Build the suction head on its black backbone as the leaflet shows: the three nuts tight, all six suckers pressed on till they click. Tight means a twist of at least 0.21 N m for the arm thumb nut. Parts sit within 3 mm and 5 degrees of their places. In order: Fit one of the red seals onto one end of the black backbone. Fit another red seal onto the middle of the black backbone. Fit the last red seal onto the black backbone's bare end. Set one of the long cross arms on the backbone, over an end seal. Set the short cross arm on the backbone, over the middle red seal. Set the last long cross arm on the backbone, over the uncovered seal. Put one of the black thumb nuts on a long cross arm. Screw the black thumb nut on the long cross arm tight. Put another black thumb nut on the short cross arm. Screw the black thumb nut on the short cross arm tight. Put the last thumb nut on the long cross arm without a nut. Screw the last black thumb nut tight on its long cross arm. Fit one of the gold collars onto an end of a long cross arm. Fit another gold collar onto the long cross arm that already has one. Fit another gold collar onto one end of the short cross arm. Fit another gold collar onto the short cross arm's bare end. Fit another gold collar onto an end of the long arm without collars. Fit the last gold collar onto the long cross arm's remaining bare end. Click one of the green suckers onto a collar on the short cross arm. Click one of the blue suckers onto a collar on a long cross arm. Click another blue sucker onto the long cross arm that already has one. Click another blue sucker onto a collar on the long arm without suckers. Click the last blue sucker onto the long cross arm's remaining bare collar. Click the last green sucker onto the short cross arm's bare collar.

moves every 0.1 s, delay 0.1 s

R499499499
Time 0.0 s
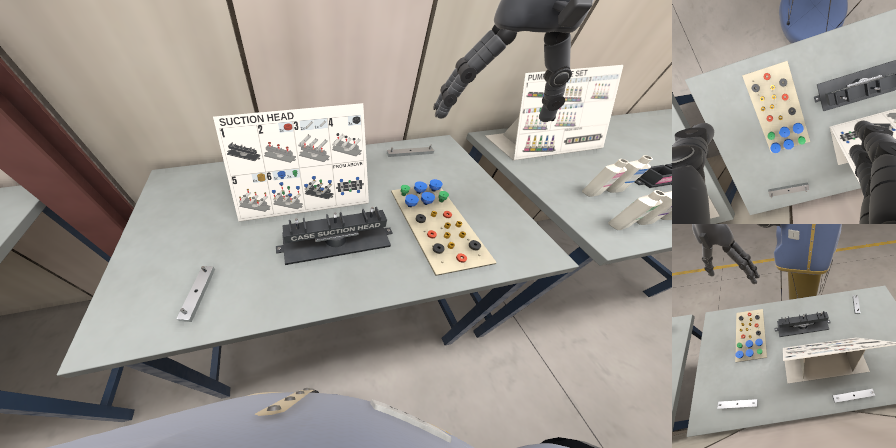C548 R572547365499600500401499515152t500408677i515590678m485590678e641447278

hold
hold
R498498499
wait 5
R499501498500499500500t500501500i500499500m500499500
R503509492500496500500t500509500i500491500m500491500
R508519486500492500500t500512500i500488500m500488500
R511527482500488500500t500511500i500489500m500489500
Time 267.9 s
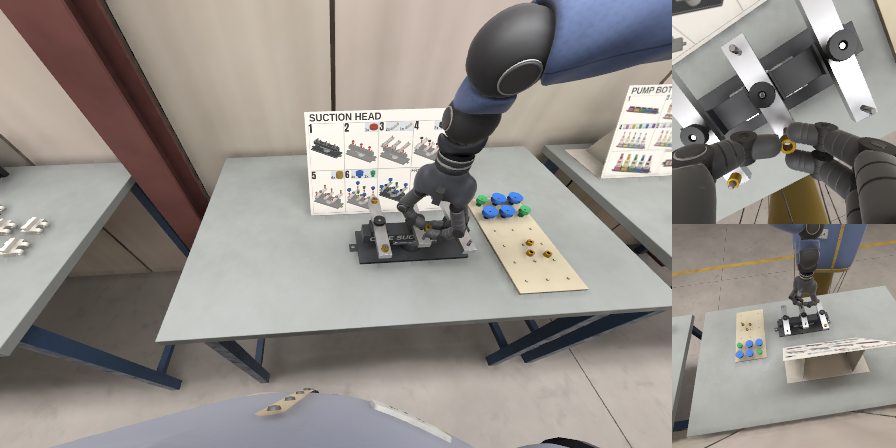C548 R553609344501600500586499449004t500486658i515512660m485512660e648482314

R498499499
hold
hold
hold
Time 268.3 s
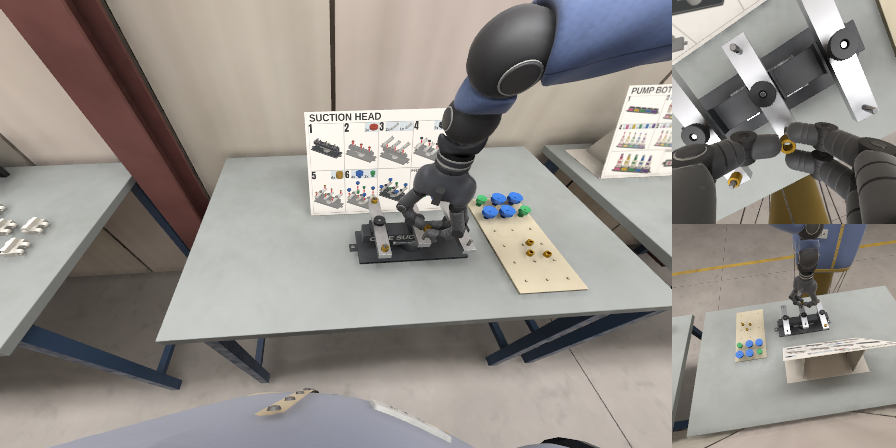C548 R553609345500600500586500449004t500486658i515512660m485512660e648482314

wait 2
R498500499
R499501499
R499502499
R499503499
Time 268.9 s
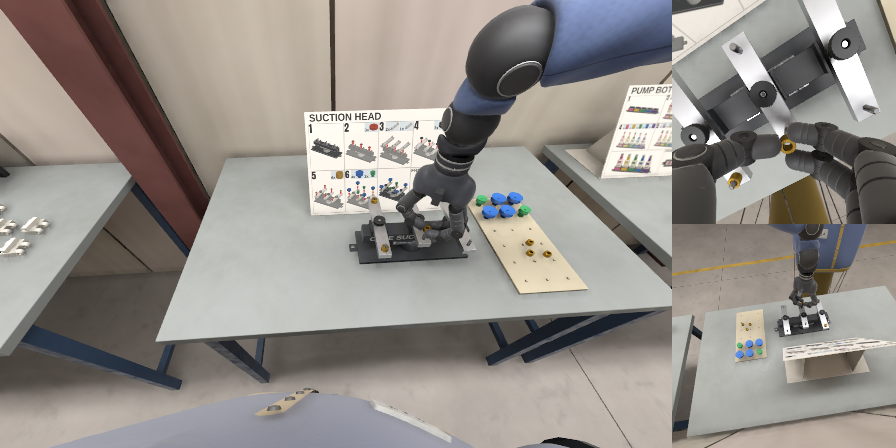C548 R553609345500600500586500449004t500486658i515512660m485512660e648483315

R499503500
R499503500
R499503499
R499504499
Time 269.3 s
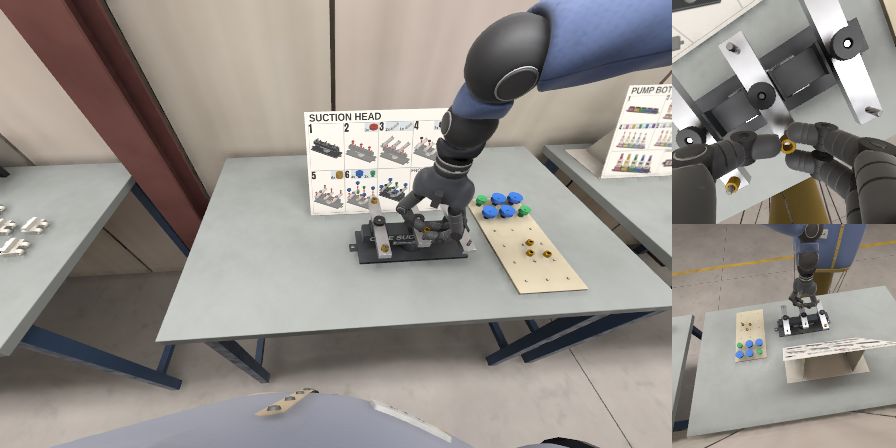C548 R553611345500600500586500449004t500486658i515512660m485512660e648484315

R499504499
R499503499
R499503499
R499504499
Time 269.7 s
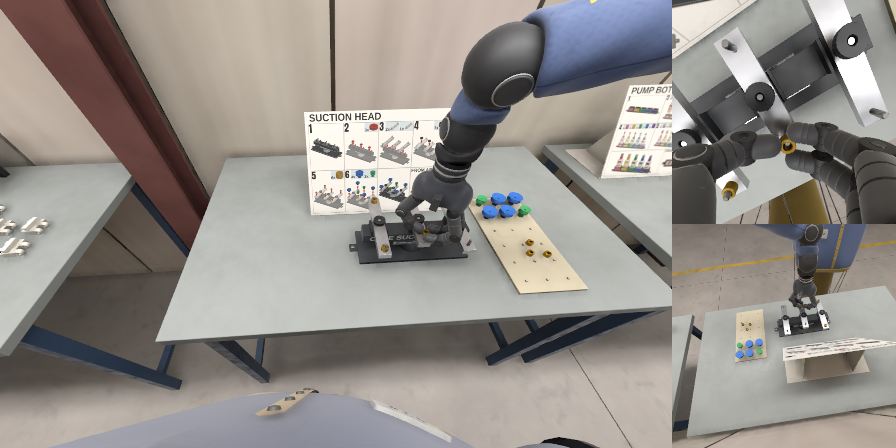C548 R553613345500600500586500449004t500486658i515512660m485512660e648486316

R499504499
R499504499
R499504499
R499504499
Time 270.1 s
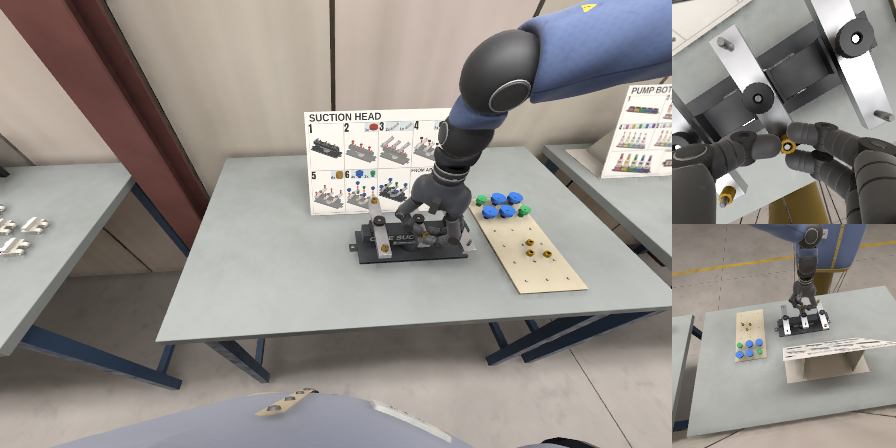C548 R553615345500600500586500449004t500486658i515512660m485512660e648487318

R499502499
hold
hold
hold
R498499499
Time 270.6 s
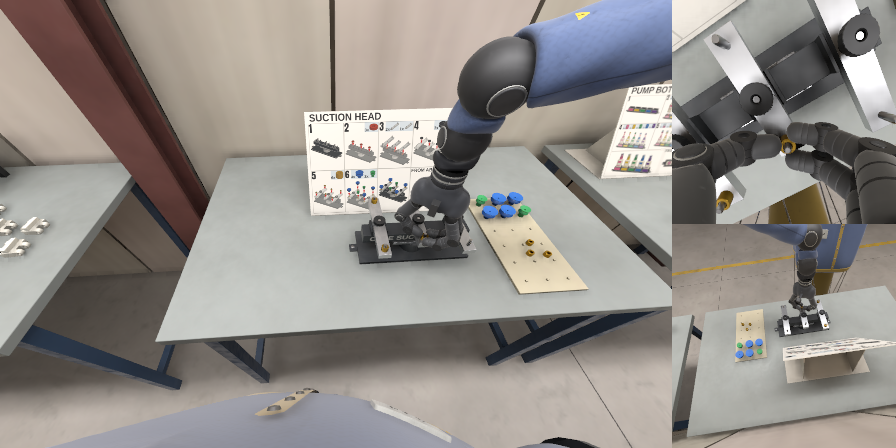C548 R553616345500600500586500449004t500486658i515512660m485512660e648488318

hold
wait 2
Rt500501500i500499500m500498499
Rt500501500i500499500m500499500
Rt500498500i500502500m500502500
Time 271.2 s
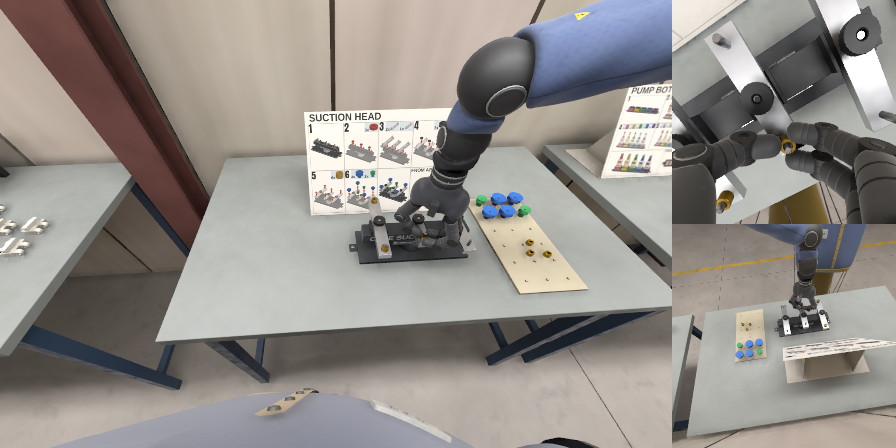C548 R553617345500600500586500449004t500486658i515512660m485512660e648488318

Rt500497500i500503500m500503500
Rt500496500i500505500m500504500
Rt500495500i500506500m500505500
Rt500497500
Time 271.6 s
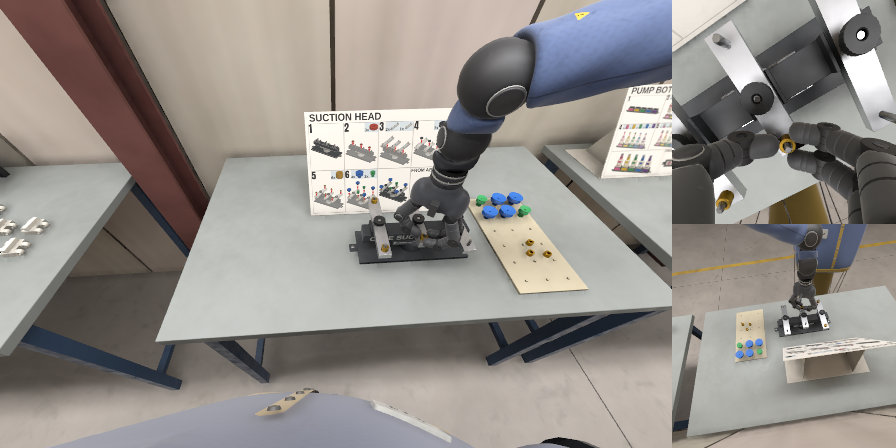C548 R553616345500600500586500449011t500482658i515516660m485516660e648488318

Rt500498500
Ri500501500
hold
R499495499
R499489499
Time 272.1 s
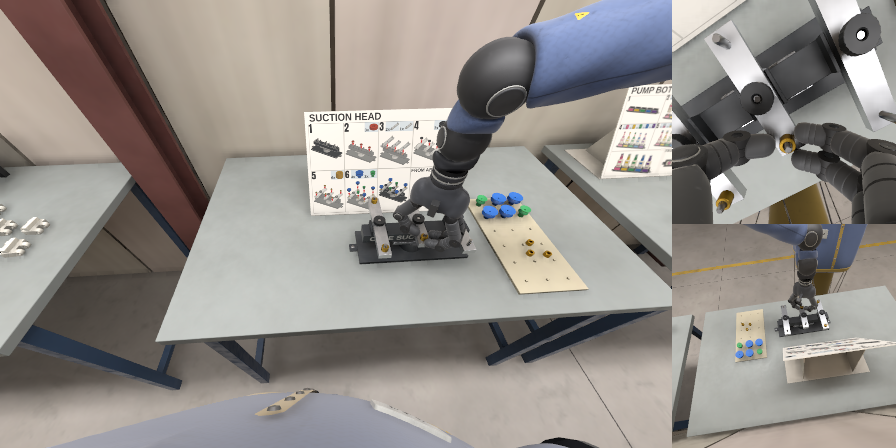C548 R553616345500600500586500449017t500480658i515519660m485519660e648488318

R504481500e508491485
R512476501500501500500e514490477
R527477504500503500500e525496469
R543484507500505500500e535506462
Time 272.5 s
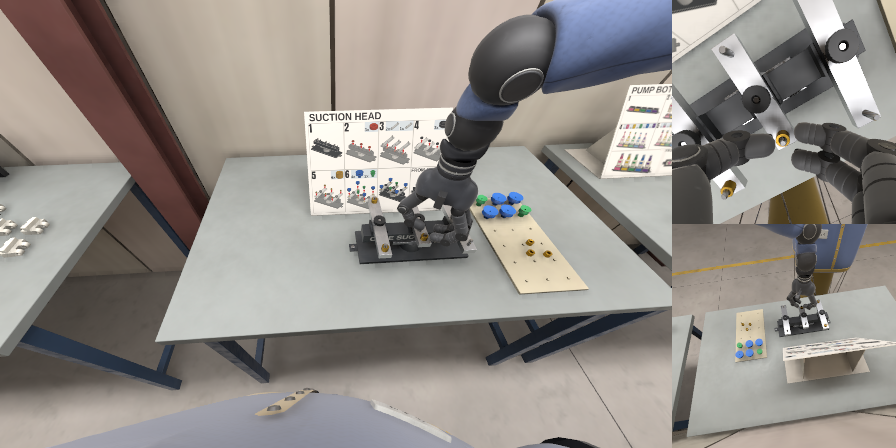C548 R557608345500600500586500448017t500480658i515519660m485519660e654484309

R554493508500506500500e539513459
R558498509500507499500e537517461
R559500509500508499500e534519462
R558501509500509499500e530520464
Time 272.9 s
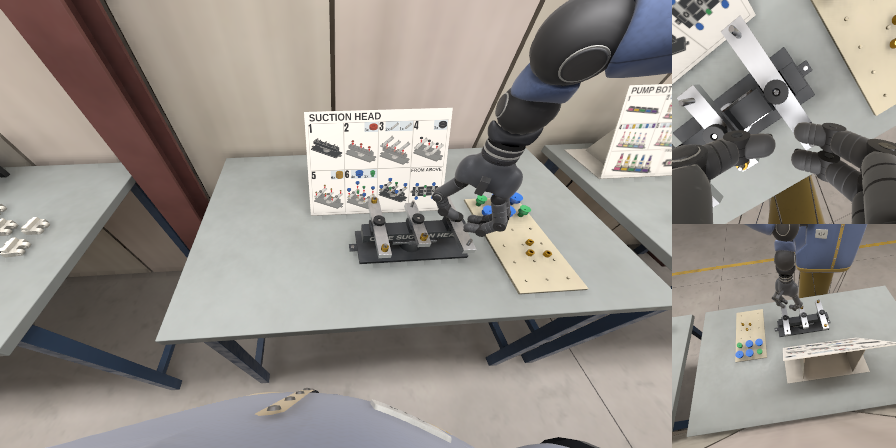C548 R579606350499600500581501441017t500480658i515519660m485519660e669490292

R558502509500509499500e528520465
R558503509500508498500e524520469
R558506509500508498500e522521471
R557509509500509498500e520522474
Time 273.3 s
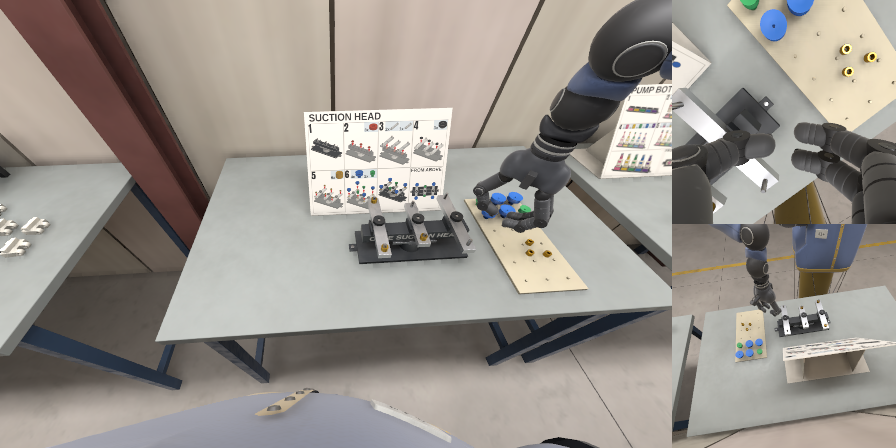C548 R604608354499600500573501431017t500480658i515519660m485519660e680498278

R555515509500509498500e517522479
R552522509501508498500e515523482
R546531507501507498500e513524487
R537540505500507499500e511525493
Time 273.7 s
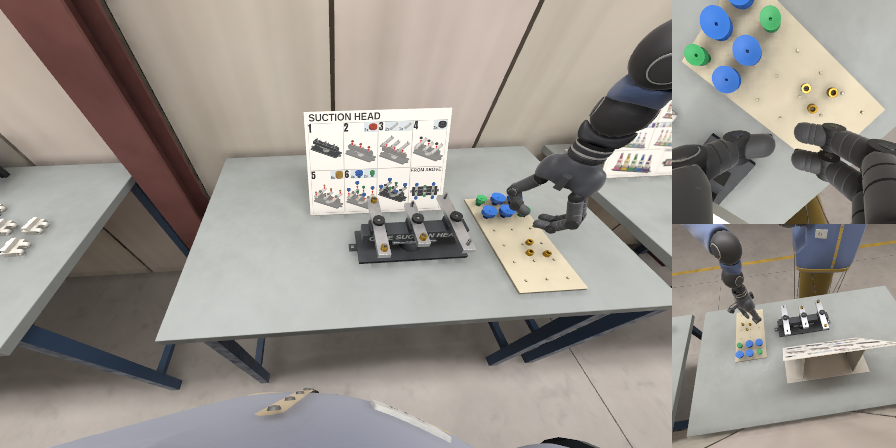C548 R627615358499600500564500423017t500480658i515519660m485519660e686507270

R524541503500505499500e507523500
R512537501501504498500e504519504
R504525501e503513503
R500510500501501499500e502507501
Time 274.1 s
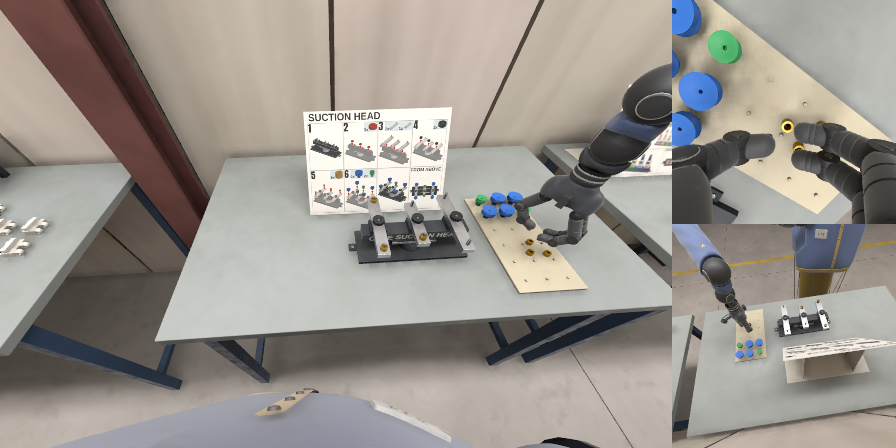C548 R636632359500600499558500419017t500480658i515519660m485519660e688514271

Re501503499
R498498499
hold
R499501499
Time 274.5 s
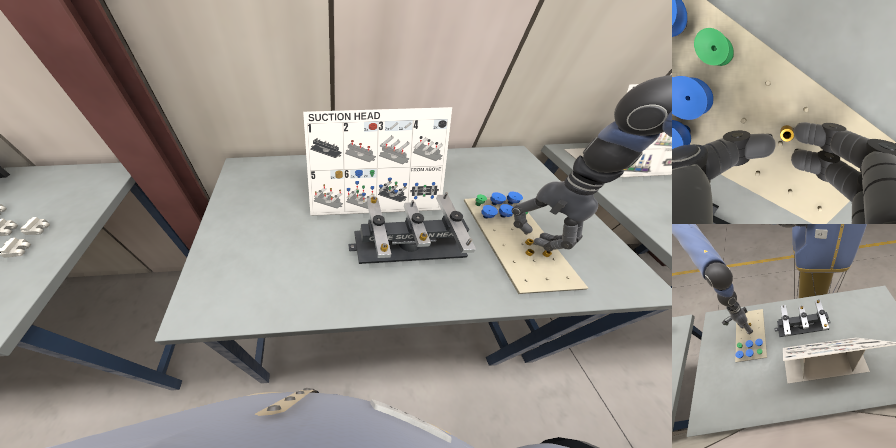C548 R637633360500600500558500418017t500480658i515519660m485519660e688514271

R499506499
R499509499
R499509499
R499508499
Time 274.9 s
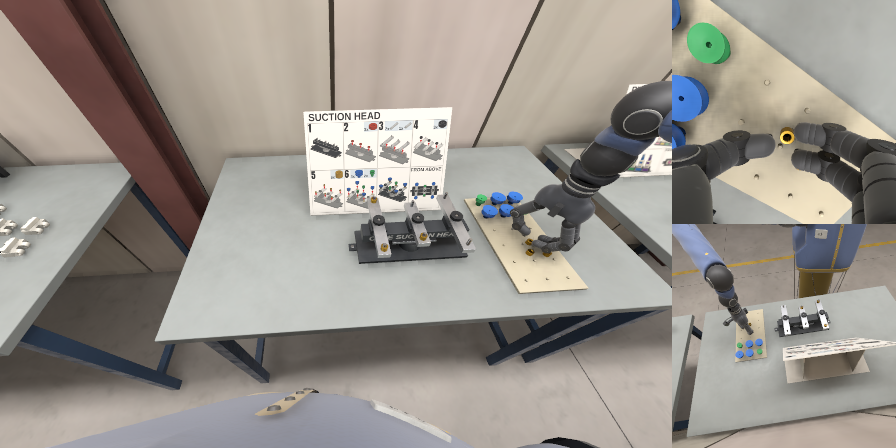C548 R637636359500600500558500418017t500480658i515519660m485519660e688516272

R499507499
R499506499
R499504500
R499502500
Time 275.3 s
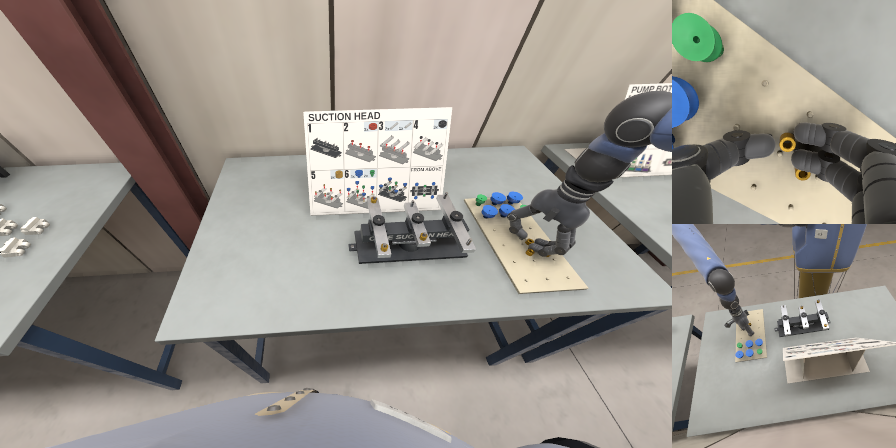C548 R637640359500600500558500418017t500480658i515519660m485519660e688517273

Rt500504500i500496500m500496500
Ri500495500m500495500
Rt500504500
R499501499t500503501i500496501m500496501
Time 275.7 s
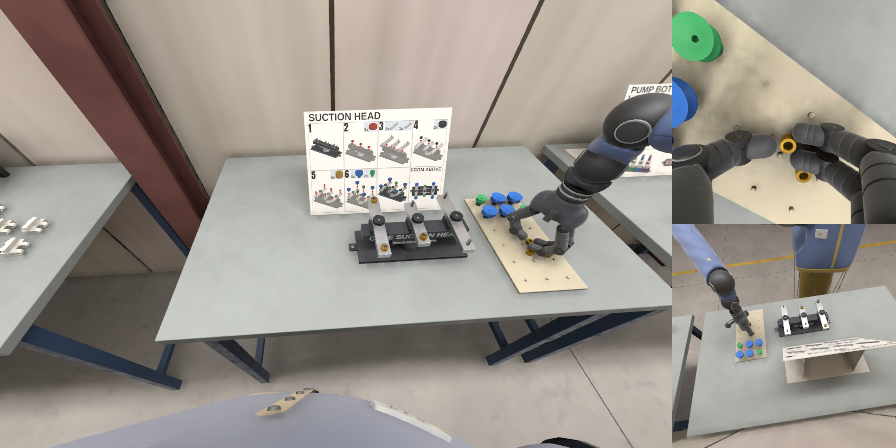C548 R637640360500600500558500419010t500483658i515516659m485515659e689517273

Ri500496501m500496501
Rt500503501i500496501m500496501
Rt500499500i500501500m500501500
Rt500500499i500500499m500500499
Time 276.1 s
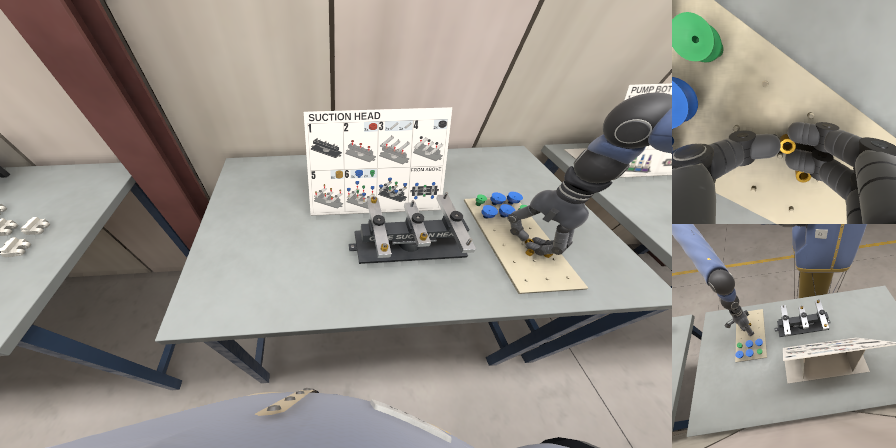C548 R637640360500600500558500418005t500485658i515512660m485512660e689517273

Rt500501499i500499499m500499499
hold
hold
R499496499t500502500
R499491499
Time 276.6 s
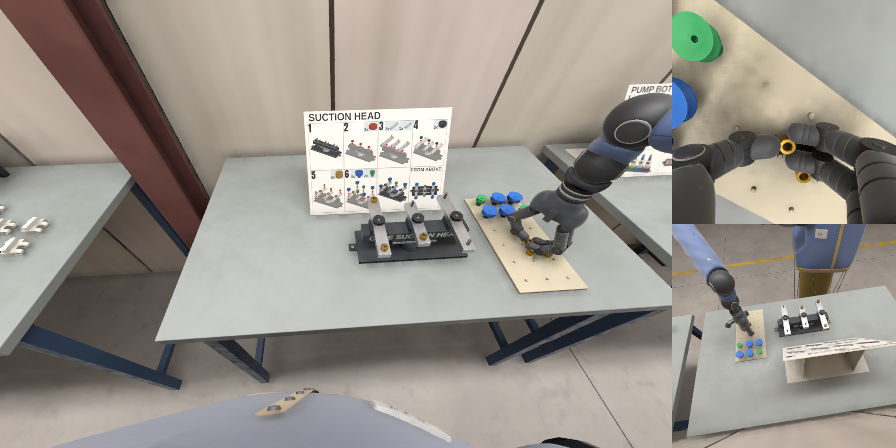C548 R637640360500600500558500418005t500485657i515513659m485512659e689517273

R498483499i500498500m500498500
R495476500500499500500e499491497
R486466501500497500500i500497499e495483501
R475459504500496500500t500502499m500497499e491478508
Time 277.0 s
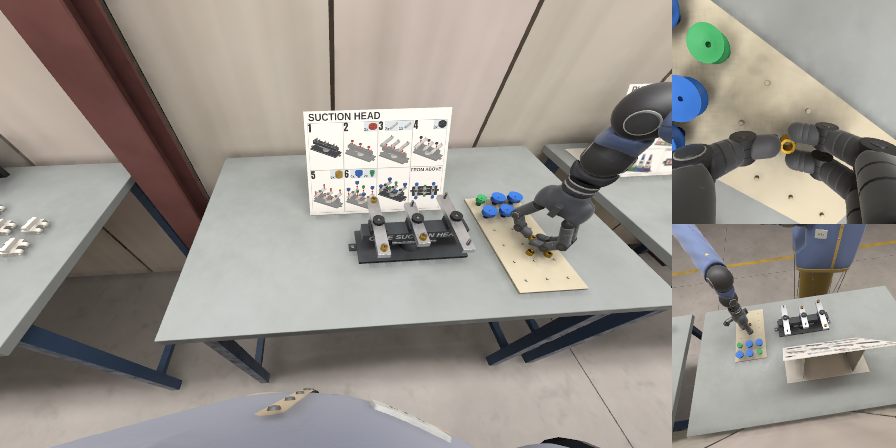C548 R636633360500600500559500419004t500485658i515512660m485512660e688513272

R460459506500494500500e487476516
R449464508500493500500e481475527
R443472508499492500500e478476533
R439475510499491500500e475476537
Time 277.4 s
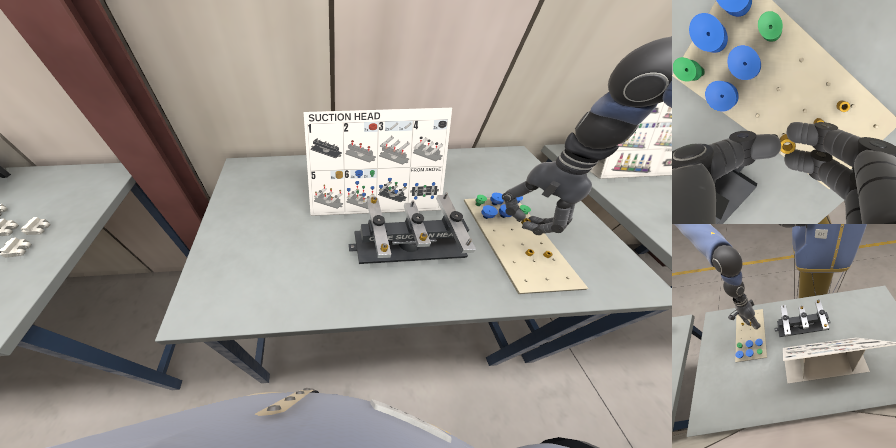C548 R618617362500600501566500425004t500485658i515512660m485512660e680502282

R438480509500491500500e473479537
R438482509500491501500e470480537
R437483509500491501500e468481537
R437483510500491501500e466482538
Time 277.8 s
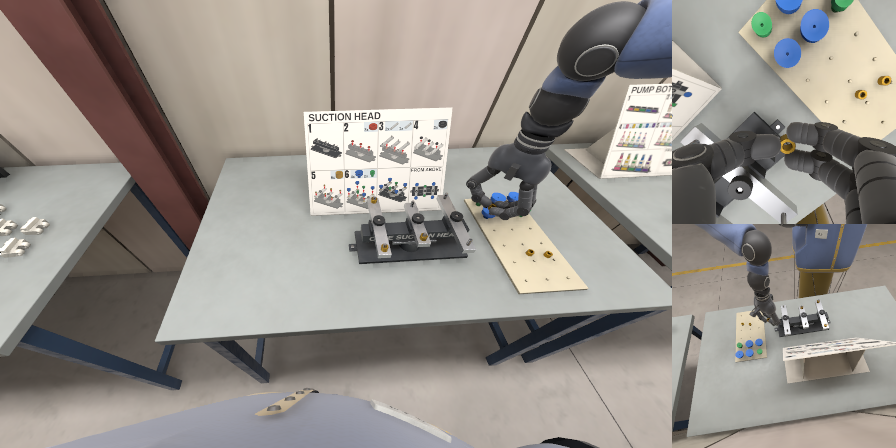C548 R593609366501600500575500434004t500485658i515512660m485512660e666491298

R437485509499491501500e464485538
R436487510500491501500e463487537
R438492510500492501500e462491536
R443498508500494501500e464495534
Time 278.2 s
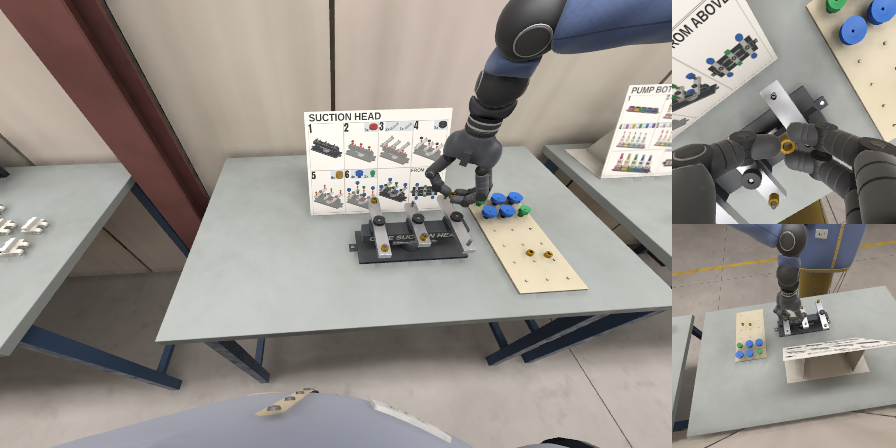C548 R567604370501600500583499444004t500485658i515512660m485512660e649484314

R458509505500496501500e475504528
R474516503500497501500e487509520
R490512501
hold
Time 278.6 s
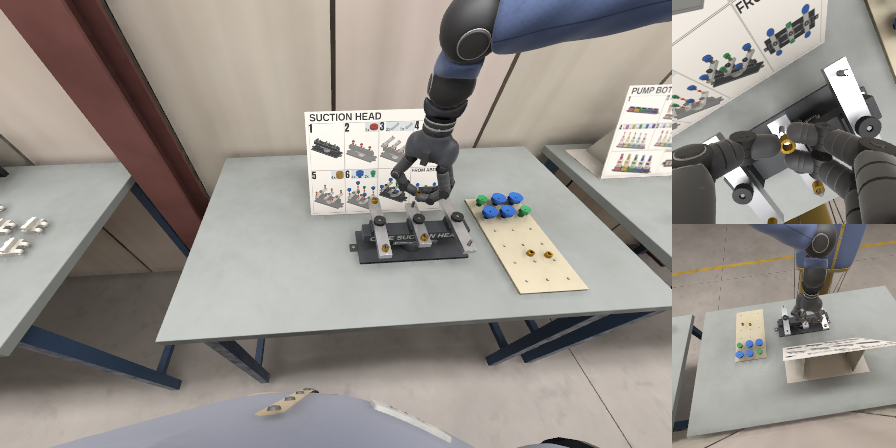C548 R552608372501600499586499449004t500485658i515512660m485512660e640485323

R499499499501500501500
hold
hold
hold
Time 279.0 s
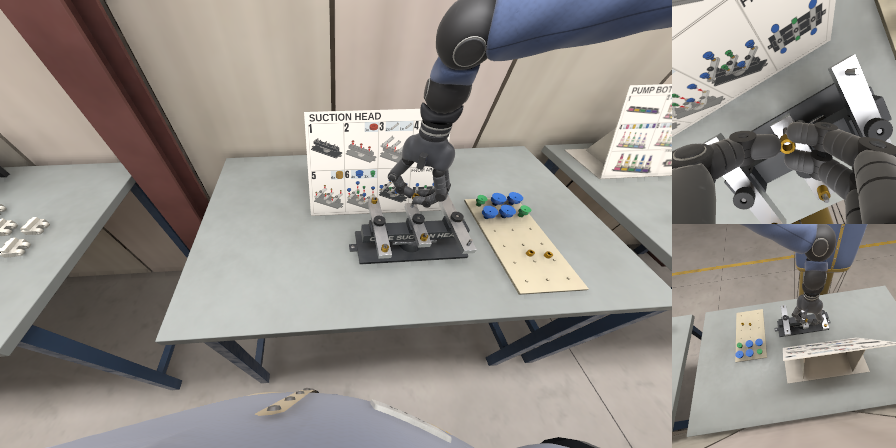C548 R552609372500600500586500449004t500485658i515512660m485512660e641485323

R499500499
R499501499
R499501499
R498502499
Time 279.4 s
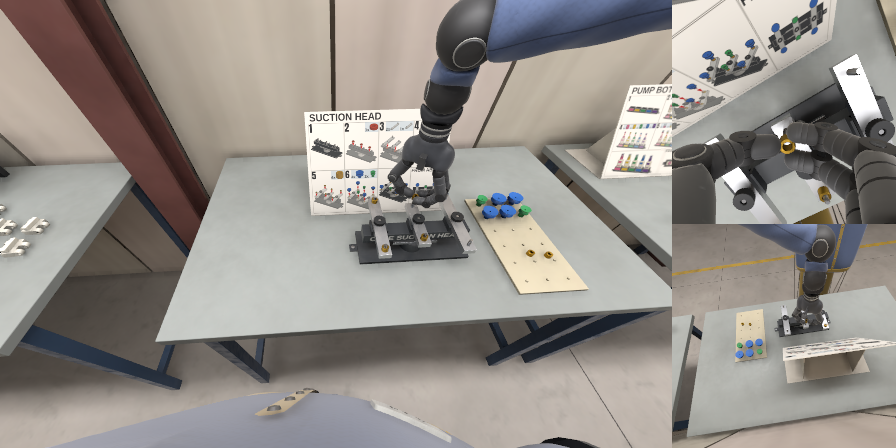C548 R552609372500600500586500449004t500485658i515512660m485512660e641486323

R498503499
R499503499
R499503499
R499504499
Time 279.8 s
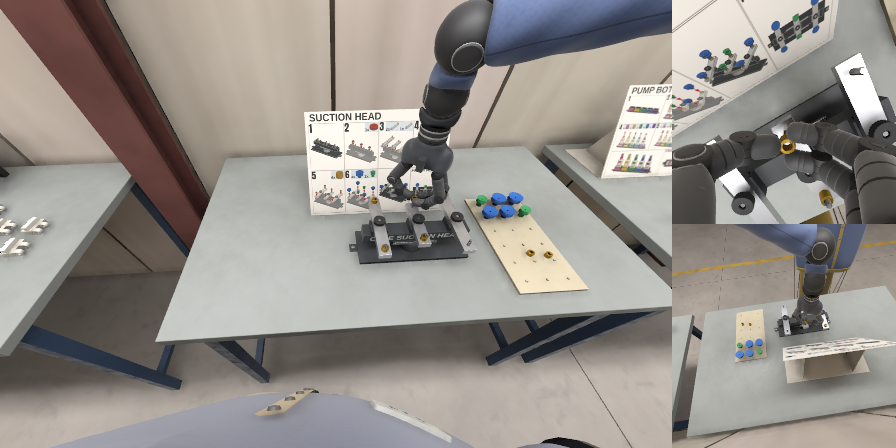C548 R552611372500600500586500449004t500485658i515512660m485512660e641487324

R498504499
R498504499
R499504499
R499504499
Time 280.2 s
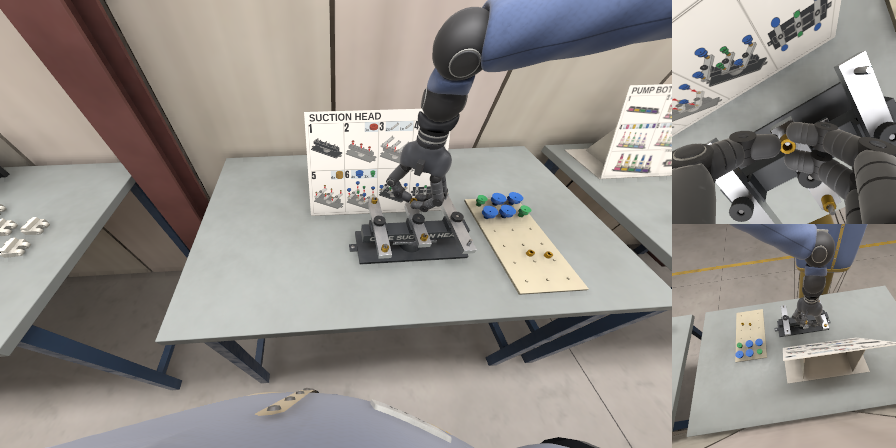C548 R552614372500600500586500449004t500485658i515512660m485512660e641488325

R499503499
R499503499
R499503499
R498503499
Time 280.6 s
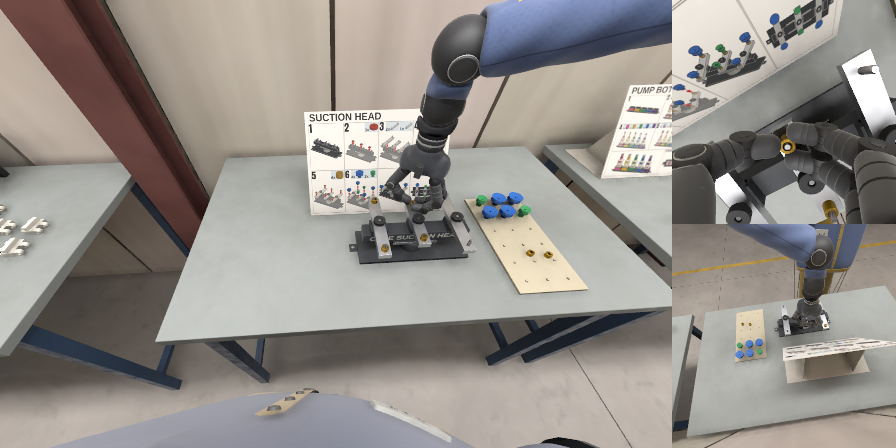C548 R552616372500600500586500449004t500485658i515512660m485512660e641490326

R498502499
hold
hold
hold
hold
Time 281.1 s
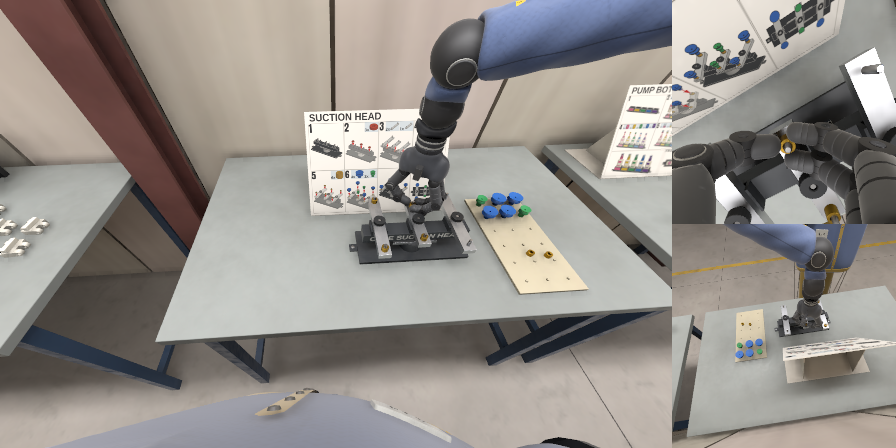C548 R551616372500600500586500449004t500485658i515512660m485512660e641490326

R499498499t500502500i500499500
hold
hold
hold
Rt500501499m500499499
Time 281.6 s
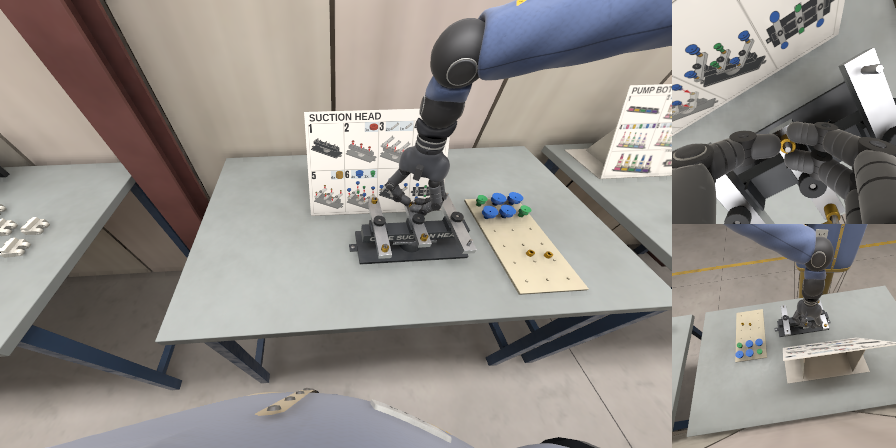C548 R551616372500600500586500449004t500485659i515512660m485512660e641490326

Rt500500499i500499500m500499500
Rt500498500i500502500m500502500
Rt500497500i500503500m500503500
Rt500496500i500505500m500504500
Rt500495500i500506500m500506500
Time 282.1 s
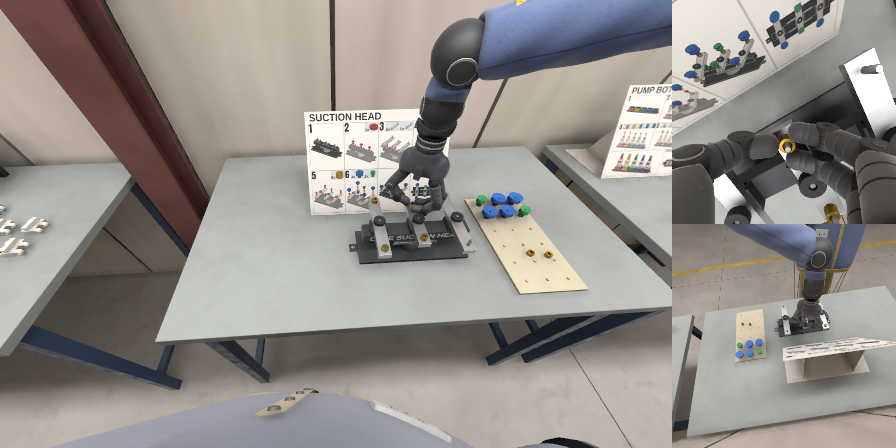C548 R551616372500600500586500449010t500482658i515515660m485514660e641490326

Rt500497500
hold
hold
hold
R499495499
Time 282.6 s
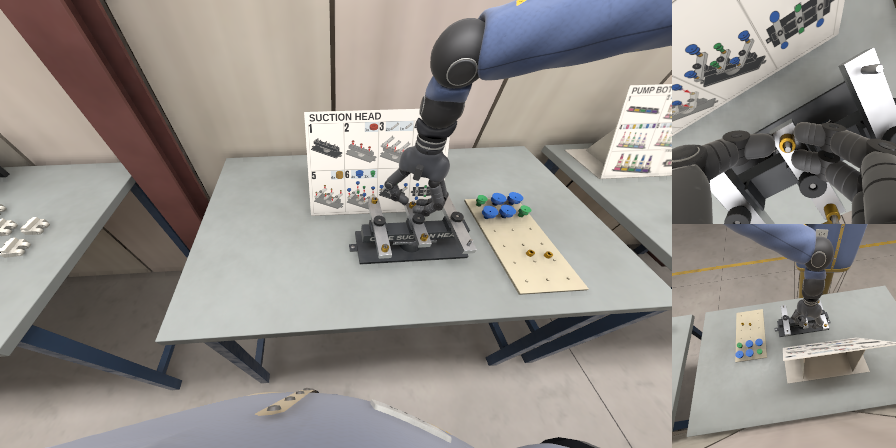C548 R551616372500600500586500449017t500479658i515519660m485519660e641490326

R499488499
R503479498e504489489
R510471496500502500500e509486482
R524472492500503500500e521490473
